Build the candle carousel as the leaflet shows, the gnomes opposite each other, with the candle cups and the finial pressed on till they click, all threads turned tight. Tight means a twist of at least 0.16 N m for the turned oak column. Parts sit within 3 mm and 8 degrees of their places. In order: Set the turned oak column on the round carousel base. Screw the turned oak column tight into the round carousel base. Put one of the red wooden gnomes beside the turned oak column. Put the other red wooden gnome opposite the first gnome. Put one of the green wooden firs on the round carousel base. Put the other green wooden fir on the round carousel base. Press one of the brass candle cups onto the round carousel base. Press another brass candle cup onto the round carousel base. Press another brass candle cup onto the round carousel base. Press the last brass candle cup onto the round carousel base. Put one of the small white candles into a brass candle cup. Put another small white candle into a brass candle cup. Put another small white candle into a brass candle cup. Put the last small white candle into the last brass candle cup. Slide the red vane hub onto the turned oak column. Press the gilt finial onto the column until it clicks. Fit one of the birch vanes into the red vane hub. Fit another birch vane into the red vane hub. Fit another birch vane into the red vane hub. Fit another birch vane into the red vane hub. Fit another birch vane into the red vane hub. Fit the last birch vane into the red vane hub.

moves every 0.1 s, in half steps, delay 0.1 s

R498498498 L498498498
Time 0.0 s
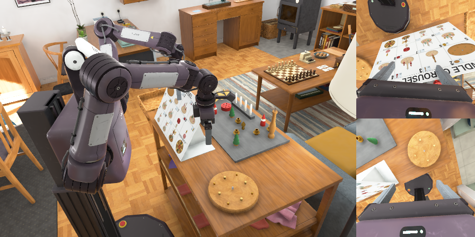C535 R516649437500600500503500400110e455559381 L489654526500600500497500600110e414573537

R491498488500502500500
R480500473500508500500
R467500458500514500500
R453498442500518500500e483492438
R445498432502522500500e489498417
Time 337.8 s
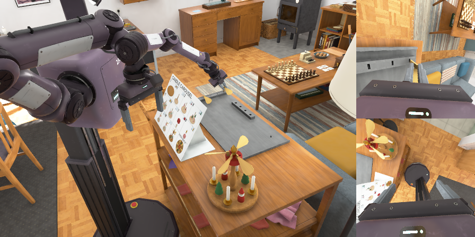C535 R469606404500600500433500426110e417533346 L561704623547585526579447530011e477600571

hold
hold
hold
hold
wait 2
L498496500
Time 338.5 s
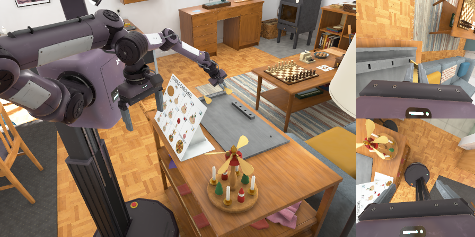C535 R469606404500600500433500426110e417533346 L561704623547585525579447530011e476599572

hold
hold
L497496496
L497490496
L496482499
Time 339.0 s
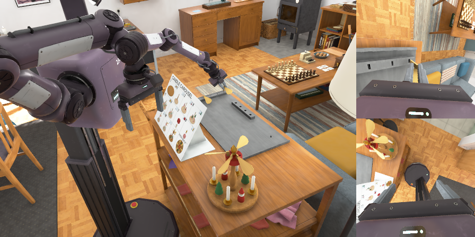C535 R469606404500600500433500426110e417533346 L561703623547585525579447530011e476599572

L496472493
L497462478
L499460464
L498464453
L498472453
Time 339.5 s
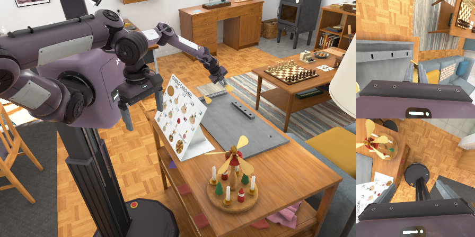C535 R469606404500600500433500426110e417533346 L561695618547585525579447530011e471593576

L501482463
L501490475
hold
L497496496
hold
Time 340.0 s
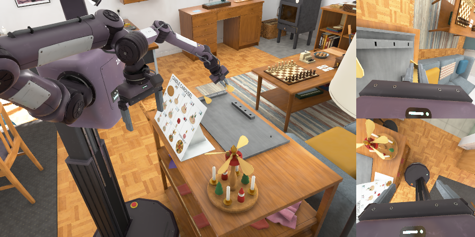C535 R469606404500600500433500426110e417533346 L561692611547585526579447530011e468590578

hold
B502497500
B507489500
B514479500
B522468500
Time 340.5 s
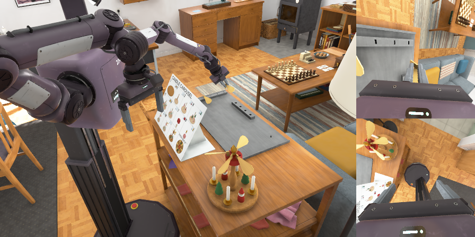C535 R470605402500600499433499426110e418533344 L562693608547585525579447530011e469590576

B528459500
B532453501
B533451501
B533451500
B530455500
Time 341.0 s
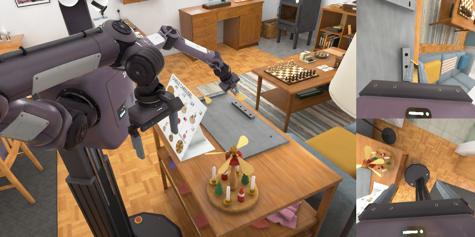C535 R482606372500600500433500426110e429533318 L574692579547585526579447530011e479590550

B527460501
B522468501
B515478500
B507489500
L495500505498500498500
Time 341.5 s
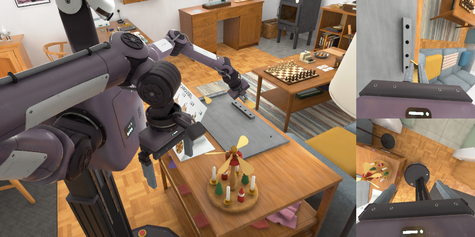C535 R490606352500600500433500426110e438533296 L581692559546585526579447530011e487590528

hold
L497502505
hold
hold
hold
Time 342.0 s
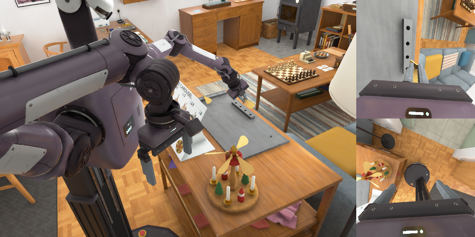C535 R489605354500600499433499426110e438533296 L581692561547585525579447531011e487590527

hold
hold
hold
L498496498
L499488494500498500500
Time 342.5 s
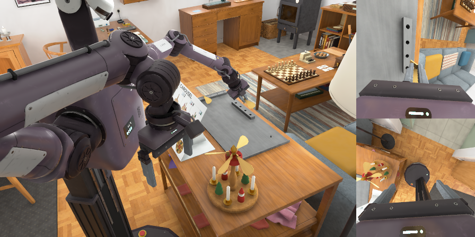C535 R489605353500600500433500426110e438533295 L581692561547585525579447531011e488590527

L500478488500496502500
L499466474501490504500
L497460456499486506500
L498460431500482508500
L500464412500478508500
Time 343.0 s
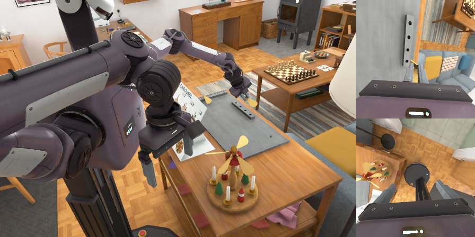C535 R489606353500600500433500426110e438533295 L581685553541586529578450538011e486588528

L502468402498478511500
L502472400498478511500
L502474400498476511500
L500474400498476511500e567490459
L499474398496476511500e570488453
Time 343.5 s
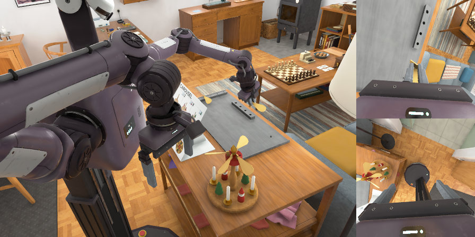C535 R489606353500600500433500426110e438533295 L582677526526590534572458555011e495587523

L499472398496476509500e566490445
L497474398496476509500
Re504500499 L495472399496478511500e564482434
L487472399496478511500e557466431
L481472400496476509500e551464430
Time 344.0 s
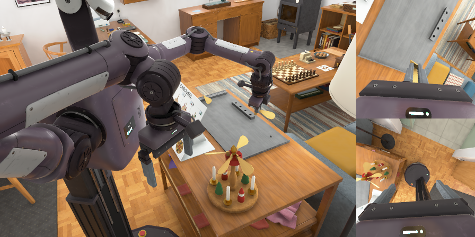C535 R489606353500600500433500426110e438533295 L582670498510593535562466571011e512583509

L473472401494476509496e541456432
L466472403493478508508e533448434
L458470407493478508500e524450440
L452472408493476508500e519460443
L452474408493476508500e515466446
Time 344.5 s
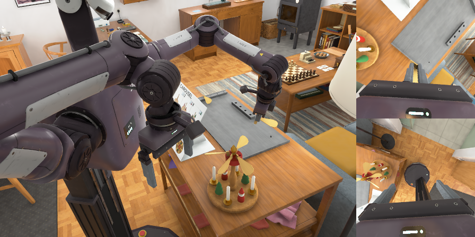C535 R489606353500600500433500426110e438533295 L573662472496595531546475585010e521570493

L452474408493478508500e511464447
L452472408491478508500e507458445
L452474408491478508500e503458444
L452474408491476508500e500466451
L454476407491476506500e499474457
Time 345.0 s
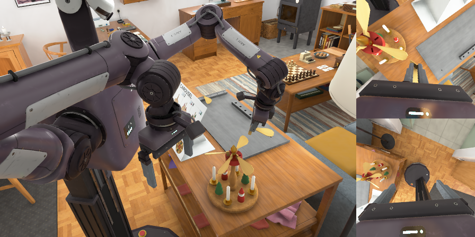C535 R489606353500600500433500426110e438533295 L560655446483596523528483594011e523558479

L457484413491480504500e503488465
L462494424491482504500e507504476
L473510446493484504500
L483522469495490503500
L491516488
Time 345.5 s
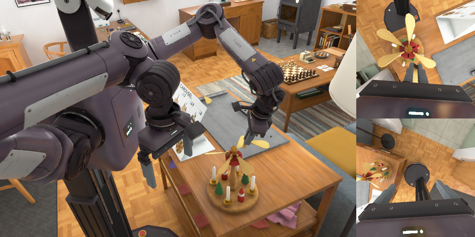C535 R489606352500600500433500426110e438533295 L550654426476596512511490599011e524556471

hold
hold
hold
hold
L498498500500498500500
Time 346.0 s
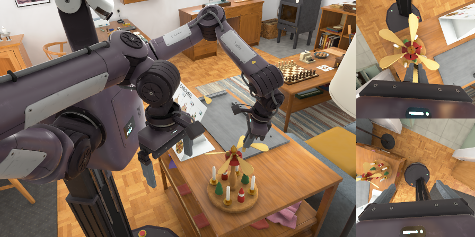C535 R489606353500600500433500426110e438533295 L550656425476596511510491599011e525557471

L496500501502500500500
L488502500504502497500
L484504499505502497500
L482504500505502497500
L484506501505502497500
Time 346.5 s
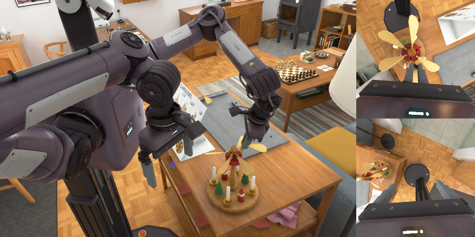C535 R489606353500600500433500426110e438533295 L548656425477596515511488599011e525557471

L490508502
L494510501
L498510500
L498508502
L498506502
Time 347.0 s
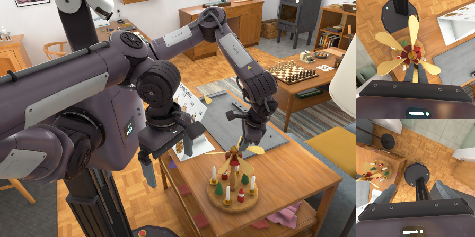C535 R489606353500600500433500426110e438533295 L546659425478596516511486598011e525558470

L498502502506502499500
L498500500518504496500
L497498495527506494500
L496498493533506491500e494486401
L496500493532506487500e485482399
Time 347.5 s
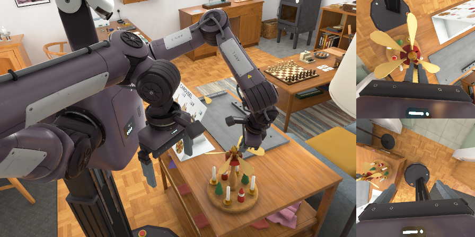C535 R489606353500600500433500426110e438533295 L546660424482593531514471595011e526559461

L496500493531506483500e482492406
L493500495525506483500e482498422
L494502499518504486500
L494502501510502490500e491502467
L496502503503500495500
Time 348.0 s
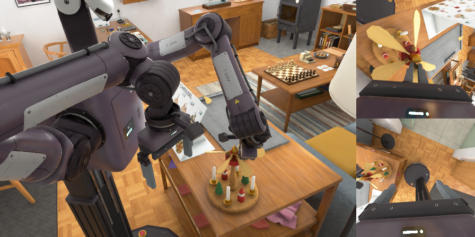C535 R489606352500600500433500426110e438533295 L546660422497584554512447584011e521556439

hold
hold
hold
hold
hold
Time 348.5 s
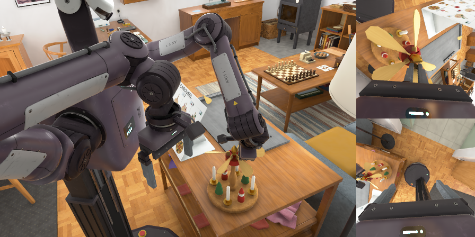C535 R489606352500600500433500426110e438533295 L546660422497584554511447584010e521556437

L499502504
hold
L499500504
hold
hold
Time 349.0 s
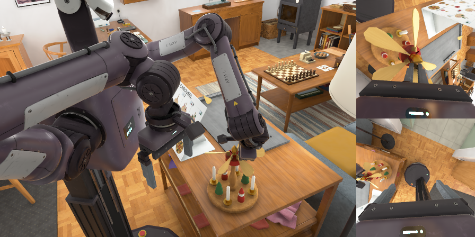C535 R489606352500600500433500426110e438533295 L546661423497584554511447584010e521556437

L498504502500500498500
L496510503
L496514503500500498500
L497512505
L498506502
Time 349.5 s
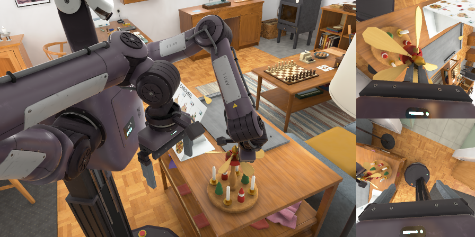C535 R489606352500600500433500426110e438533295 L545663423498584554511446584010e522557437

hold
L496502503
hold
hold
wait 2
L496502503500500500510
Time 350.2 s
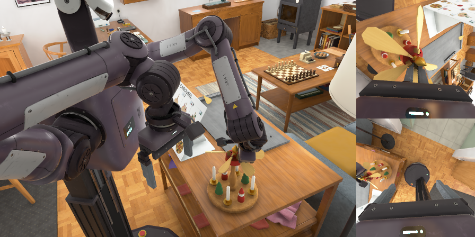C535 R489606352500600500433500426110e438533295 L546663423499584554510446584010e522557437

L496502503500500500508
hold
hold
hold
L499492494
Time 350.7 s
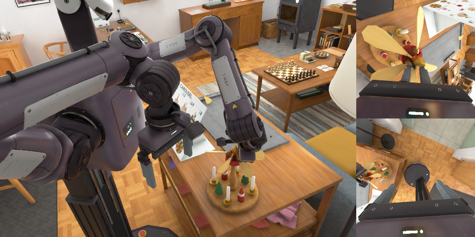C535 R489606352500600500433500426110e438533295 L545663423499584554510446584020e522557437

L499474484
L497452476e480472484
L492432473e466452474
L481428498e467442497
L471434537e469434529
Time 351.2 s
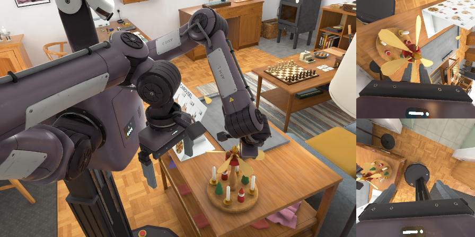C535 R489606352500600500433500426110e438533295 L545651417499584554511446584018e517551433

L466446564e474436552
L465456577e486452570
L464464575e496470578
L469468566e495480573
L474474552
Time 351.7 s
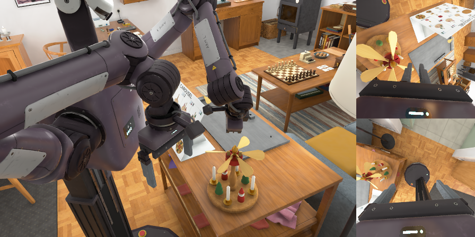C535 R489606353500600500433500426110e438533295 L536638435499584554510447584018e512536450

L480480539
L486488523
hold
hold
hold
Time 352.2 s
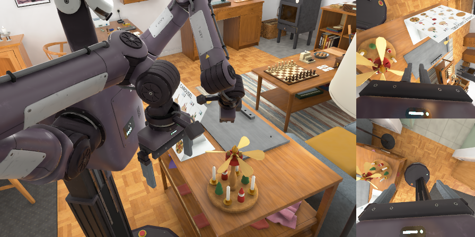C535 R489606353500600500433500426110e438533295 L532635442499584554510446584018e510533460

hold
L496498503 B499502502
B494510511
B488522524
B485528530
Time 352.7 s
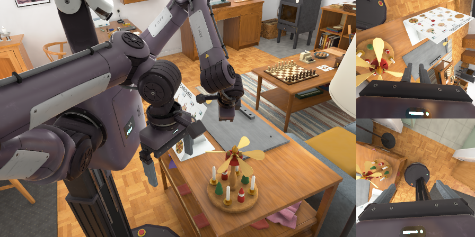C535 R490606355500600501435500424110e439533297 L531635446497584555509446583018e508533463

B487524525
L498500509498500500500 B494512512
hold
L504498471
hold
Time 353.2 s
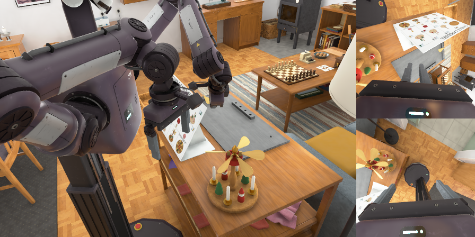C535 R490605372500600499440499420110e444533309 L525635464494585553504447585018e501533479

hold
hold
hold
hold
hold
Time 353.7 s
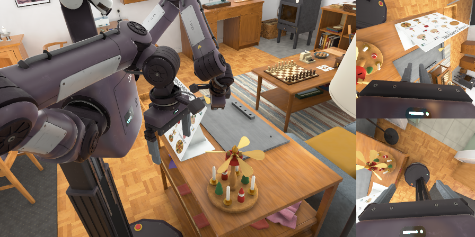C535 R490605371500600499440499420110e444533309 L525635463494584553504447585018e501533479

hold
L503508516500504500500e495494503
L505518546500510500500e486488511
L509526574500516498500e490494529
L512534589500520498500e497504546
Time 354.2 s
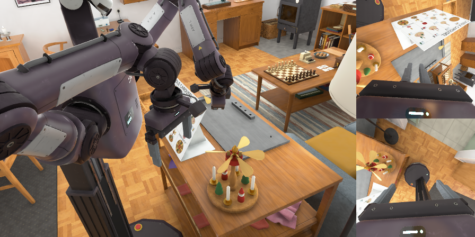C535 R490606369500600500439500420110e444533308 L527638468497584554508446584018e500531479

L516538595500520500500e506522568
L520540594500522500500e513550600
L520540594500522500500e509570621
L518540596500522498500e494580626
L516540597500524498500e476584621
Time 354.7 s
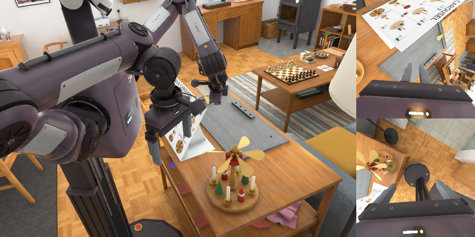C535 R490606370500600500439500420110e444533308 L533649494508584553525447581018e501541503

L518540596500524498500e462588610
L518540596502522498500e445584601
L516538597502522500500e431586592
L514536595502522500500e417588583
L510538596502522498500e402592571
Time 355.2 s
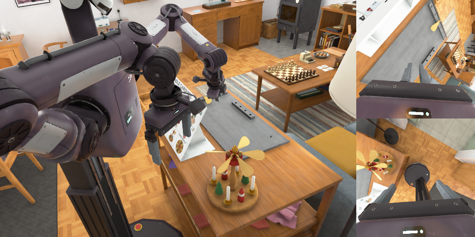C535 R490605370500600500439500420110e444533308 L538661521519585549542447574018e487564534

L503540595502524498500e384600561
L493540595500524498500e376602542
L485540595500522498500e374580524
L479538594502522498500e385552508
L473536596502522500500e404522500
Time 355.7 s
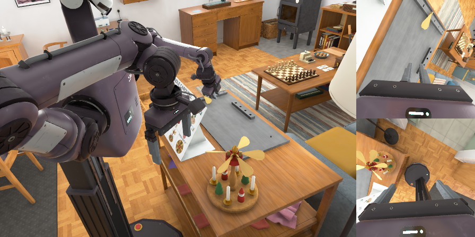C535 R490606370500600500439500420110e444533308 L537673547530585544557448564018e455590548

L472536594502522498500e420502496
L472536594502522498500e436498495
L472536594502524498500e454498493
L474536593500524498500e469496496
L472536592500522498500e483500497
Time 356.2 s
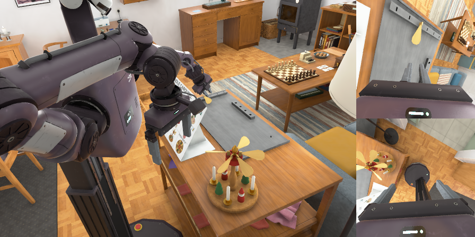C535 R490605370500600500439500420110e444533308 L530685573538585537569447550018e435592547

L472536590502522498500
L474536589500522498500
L474534583500522498500
L477530574500518498500e546488507
L481522557500514498500e548486504
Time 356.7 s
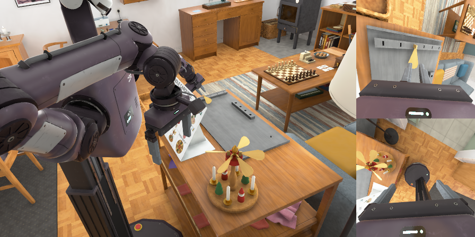C535 R490606370500600500439500420110e444533308 L522696598546584528577447535018e437591548

L485514538502510500500e544488503
L492504518
L496498503500502500500
hold
hold
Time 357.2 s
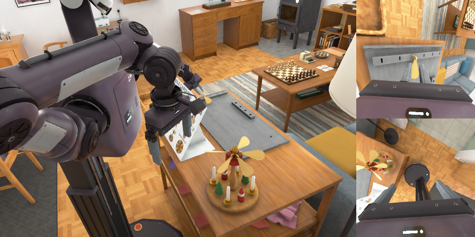C535 R490606370500600500439500420110e444533308 L521699605548584525579447530018e445589548

hold
hold
hold
L497496495
hold
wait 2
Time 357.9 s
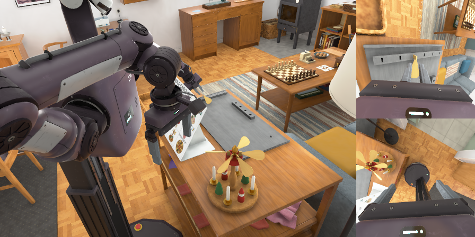C535 R490606370500600500439500420110e444533308 L520698605548584525579447530018e445589548

hold
L503508504
L508516511
L517522515502498500500
L519528514
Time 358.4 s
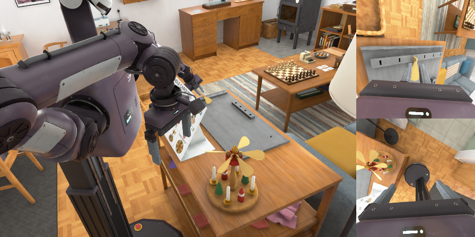C535 R490606370500600500439500420110e444533308 L522701607548584525579446530018e450589548

L516534507
L513528503
L509518502
L502510502500500500500e515524495
hold
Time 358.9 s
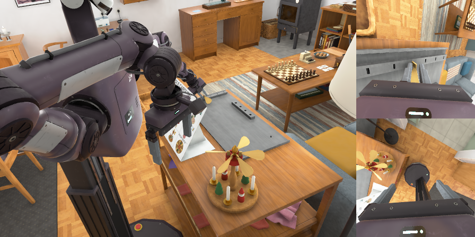C535 R490606370500600500439500420110e444533308 L526709609547584525579447530018e468594545

L498498498500500500500
hold
L500498498500500500497
hold
hold
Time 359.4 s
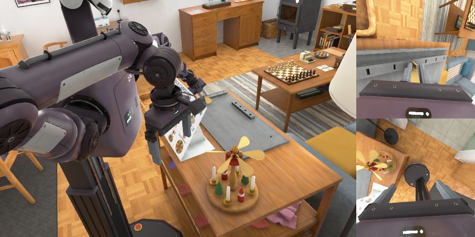C535 R490606370500600500439500420110e444533308 L526709609547585525579447530018e468595545

hold
L500498498502500500497
hold
L498496498500500500497
hold
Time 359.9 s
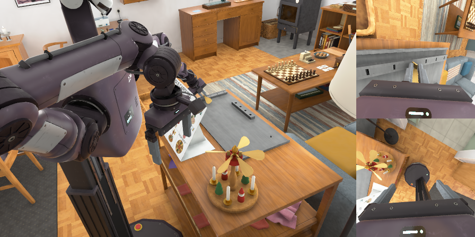C535 R490606370500600500439500420110e444533308 L526710609547585525579447530011e468595545

hold
hold
L498490498
L498482498
L500472498
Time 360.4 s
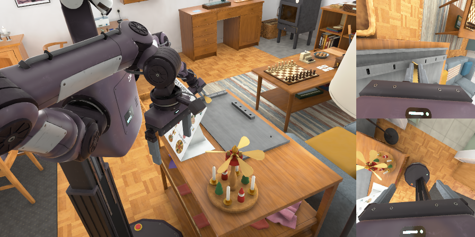C535 R490606370500600500439500420110e444533308 L526709609547585525579447530011e468594545

L500466498
L497476496
L497490496
hold
hold
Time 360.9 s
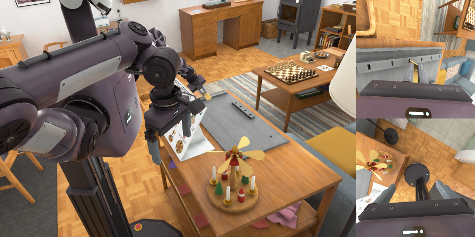C535 R490606370500600500439500420110e444533308 L526704609547585525579447530011e462590547

L497490496500502500500
L497480495500506500500
L501470484500512500500
L504464471500520502500
Re502498502 L509464453501526504500e466480505
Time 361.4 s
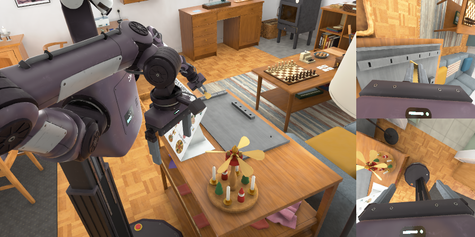C535 R490606370500600500439500420110e444533308 L527699607548585522581447525011e458589548

L514466438501532506500e472480502
L514472430501534506500
L519474427501534504500
L516482427501534506500
L516482427501536506500
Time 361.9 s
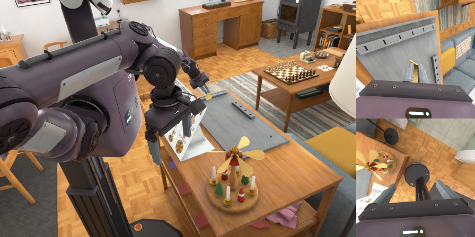C535 R490606370500600500439500420110e444533308 L531692589548587508587452497011e448584549

L514482428501536506500
L515482425501534504500
L515482425503534504500
L514482428503534505500
L514482430503534505500
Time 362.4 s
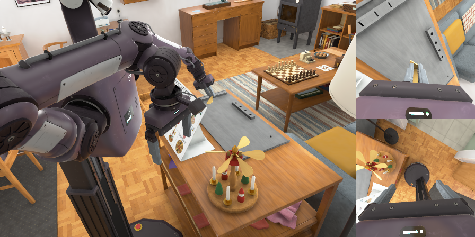C535 R490606370500600500439500420110e444533308 L536687569544589495584456467011e447582549

L514482428503534504500
L514484428505534503500
L514484428505534503500
L514482428505534503500
L514482428505534503500
